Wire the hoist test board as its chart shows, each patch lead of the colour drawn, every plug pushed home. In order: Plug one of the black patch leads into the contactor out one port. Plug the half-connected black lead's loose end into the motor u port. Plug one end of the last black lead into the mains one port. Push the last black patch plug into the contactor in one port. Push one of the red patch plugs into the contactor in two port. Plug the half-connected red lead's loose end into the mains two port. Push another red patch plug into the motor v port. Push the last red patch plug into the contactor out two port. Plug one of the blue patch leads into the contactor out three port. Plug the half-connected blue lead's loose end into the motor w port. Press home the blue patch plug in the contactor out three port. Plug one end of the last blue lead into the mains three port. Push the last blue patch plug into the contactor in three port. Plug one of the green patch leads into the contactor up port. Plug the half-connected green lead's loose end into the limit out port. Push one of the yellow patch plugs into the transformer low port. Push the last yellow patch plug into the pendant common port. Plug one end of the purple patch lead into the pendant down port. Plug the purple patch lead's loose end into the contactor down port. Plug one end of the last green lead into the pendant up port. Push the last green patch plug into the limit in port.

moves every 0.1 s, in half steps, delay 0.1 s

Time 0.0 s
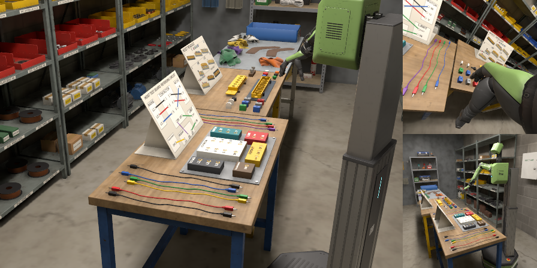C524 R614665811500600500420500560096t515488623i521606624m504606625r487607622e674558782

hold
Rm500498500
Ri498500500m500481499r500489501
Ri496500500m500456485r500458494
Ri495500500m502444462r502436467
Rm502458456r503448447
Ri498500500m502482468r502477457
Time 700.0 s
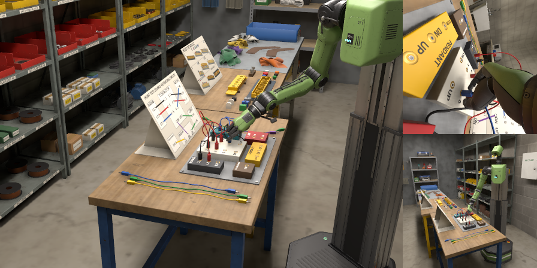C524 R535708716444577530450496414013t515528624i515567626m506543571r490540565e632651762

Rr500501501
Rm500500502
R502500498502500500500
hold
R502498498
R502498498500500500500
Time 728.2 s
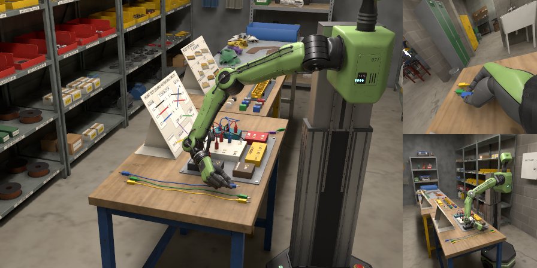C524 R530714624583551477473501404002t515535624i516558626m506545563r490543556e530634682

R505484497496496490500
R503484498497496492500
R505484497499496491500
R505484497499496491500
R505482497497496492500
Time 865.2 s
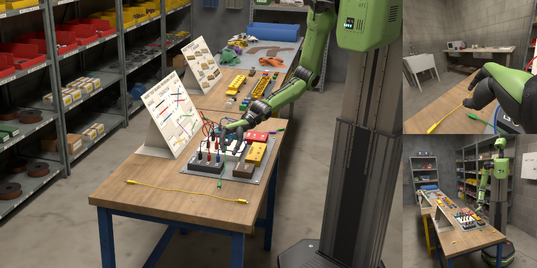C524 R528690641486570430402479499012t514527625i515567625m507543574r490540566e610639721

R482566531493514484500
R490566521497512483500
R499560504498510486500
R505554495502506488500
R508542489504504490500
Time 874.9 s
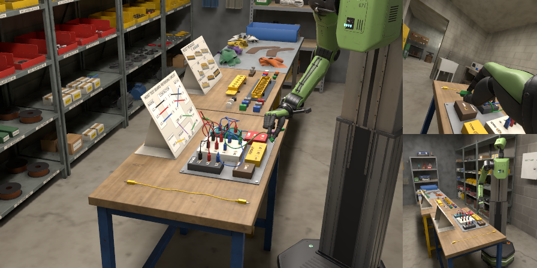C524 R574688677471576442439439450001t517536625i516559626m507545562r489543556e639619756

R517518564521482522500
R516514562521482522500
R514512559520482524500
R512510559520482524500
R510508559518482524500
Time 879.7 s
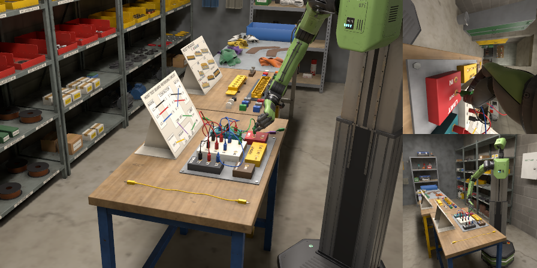C524 R564704734428568484523501403001t517536624i516559625m507545562r489543556e619603774

R500504500500502500500
hold
R502502500
R500502500
hold
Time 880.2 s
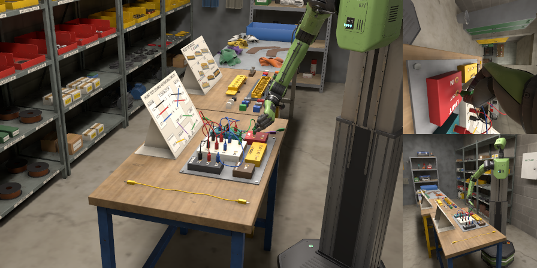C524 R564705734428568484522501402001t516536624i516559625m507545562r489543556e619604773

hold
hold
R500506500500502500500t501512496i502487495
R498510502498504500500t502514496i503485495
R500510502498504500500t502516495i503483494
R500508502500504498500t503520493i503480492
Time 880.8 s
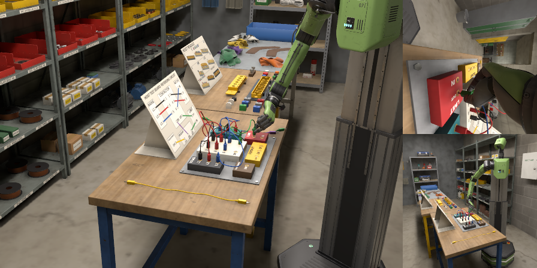C524 R564706734428567485520500402001t516536624i516559625m507545562r489543556e620606772

R500508502t503523491i504477490
R500508502502502498500t504525489i505474488
R499506504t505528487i506471486
Rt506531486i507468484
hold
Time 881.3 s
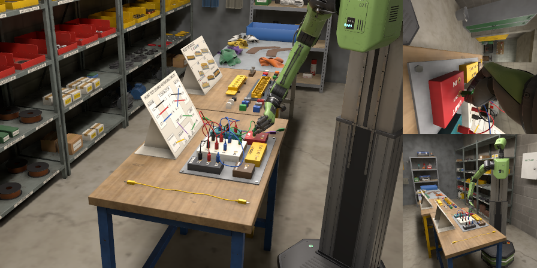C524 R564707734428568487519501402000t515537624i516559625m507545562r489543556e620606772

hold
R497502506
R497500508500500500500
R497504508
R499508508502502498500
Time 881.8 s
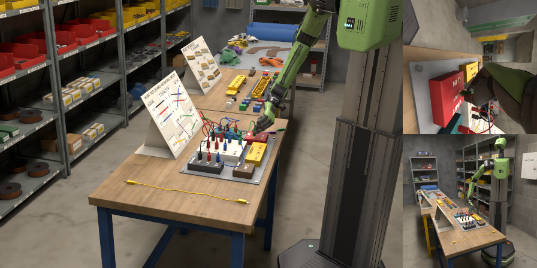C524 R564707734428568486519500402000t516538624i516559626m507545562r489543556e620606772

R501508508502504498500
R501510508
R499510508
R497510508
Rt507529486
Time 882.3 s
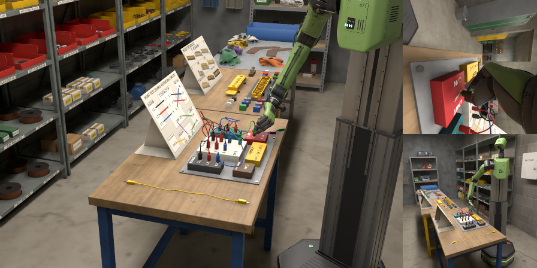C524 R564708734427568487518500402000t515538624i516559626m507545562r489543556e621607771

R501506508502502498500
hold
hold
hold
R499502506
R497498504500500500500t504522490i505475489
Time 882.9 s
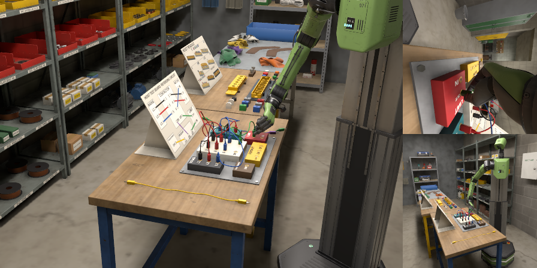C524 R564708734428568487517500402000t516538624i516560626m507545562r489543556e621607771

Rt501508497i501491497
Rt499499500i500501500
Rt499498500i500502500
Rt499496500i500502500
Rt500495500i500502499
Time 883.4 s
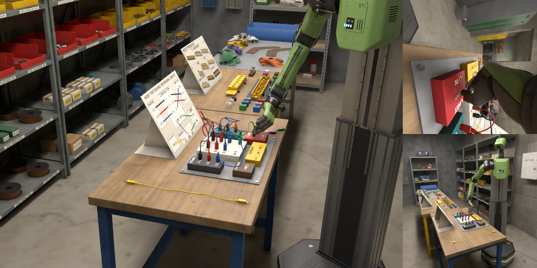C524 R564708735428568487518500402003t517537624i515563626m507545562r489543556e620607771

Rt499492500i500505499m500499505r500498504
R500500500500500500500t499493500i500505499m500499504r501497506
Rm499499508r501498507
Ri500499500m499500506r500499506
R502498498t499499500r500500504
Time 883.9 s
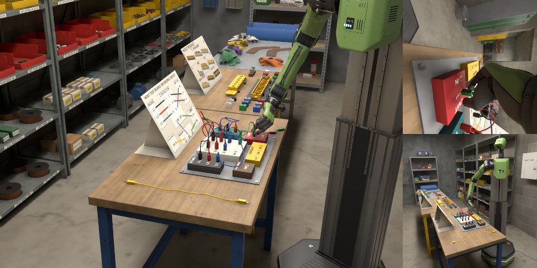C524 R563708735428568487518500402014t516528624i515569625m506544569r490540562e620607771

R504494501500498498500m500500502r500500503
R508490503501498494500m500500502
R511484504499498492500m500500502
R513478504498496489500m500500502
R519474505498494489500
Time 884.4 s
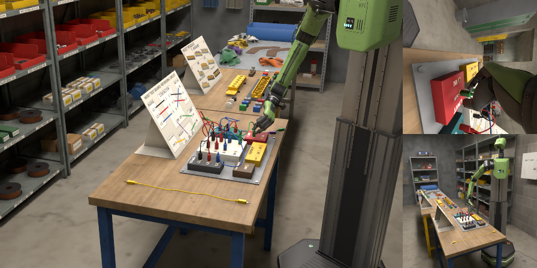C524 R566705735431571486519499402013t515527624i515567625m506544573r490540566e619602774

R522472504497490491500m500500501
R524470504493490493500
R526468504491490492500
R527468507491488494500
R527468507490488498500
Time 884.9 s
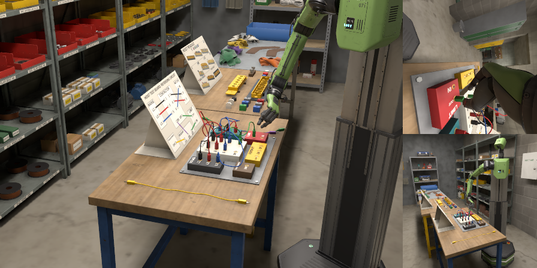C524 R572698736439575477527492404013t515527624i515567625m506544574r490540566e616594779

R527470507488488500500
R528472505487488504500
R528474505486488508500
R526474504484488511500
R525474506483490513500
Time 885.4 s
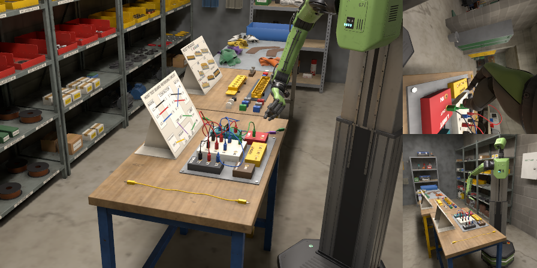C524 R579690737439570462538483409013t515527624i515567625m506544574r490540566e618590781

R523474506485492516500
R510474510482496509500
R495474515480498500500
R478478519480500488500
R466480520481500480500
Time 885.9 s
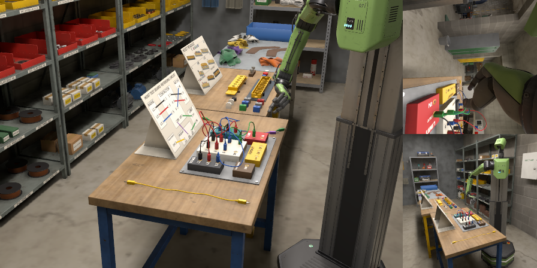C524 R582683740438558448544471415013t515527624i515567625m506544574r490540566e618592780

R458478521482500473500
R454478520485500469500
R452476520487500467500
R450474520490500466500
R448472519492500466500
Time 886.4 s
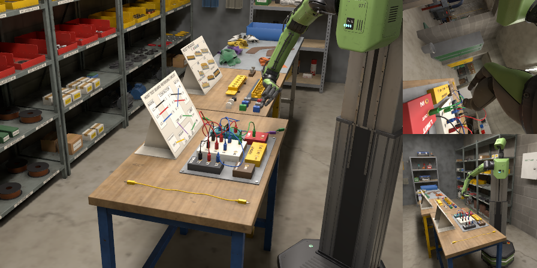C524 R571678745455565439533449421013t515527624i515567625m506544574r490540566e606593779

R446468517492500466500
R446464517494500464500
R446462517494500464500
R447458515496500465500
R449458515496500465500
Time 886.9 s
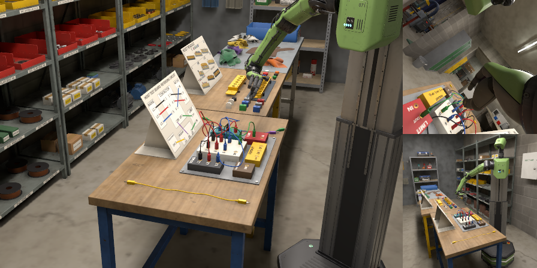C524 R558669750478572434515436425013t515527624i515567625m506544574r490540566e594591776

R453460512497500469500
R460464509499500473500
R470472507500500480500
R481480505498500486500
R489490502
